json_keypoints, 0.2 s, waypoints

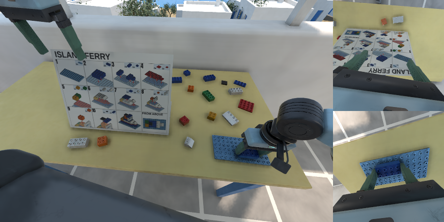R 456 -218 31, 3 0 -100, -14 99 0, 62. L 461 368 309, 1 0 -100, 0 100 0, 110. Base. Head 15 51. Camera 221 20 462, 61 16 -78, 26 -97 0
{"right": {"points": [452.4, -218.0, 151.0, 461.5, -258.6, 31.1, 449.7, -177.1, 31.0]}, "left": {"points": [459.9, 368.3, 428.9, 461.0, 433.5, 308.9, 461.0, 303.5, 308.8]}, "base": [0.0, 0.0, 0.000], "head": [0.262, 0.891]}

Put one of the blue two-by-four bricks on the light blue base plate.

{"right": {"points": [451.3, -218.5, 134.0, 459.7, -253.1, 13.8, 449.2, -181.4, 14.3]}, "left": {"points": [462.3, 367.8, 428.4, 463.1, 433.0, 308.5, 463.2, 303.0, 308.3]}, "base": [0.1, 0.1, 0.000]}
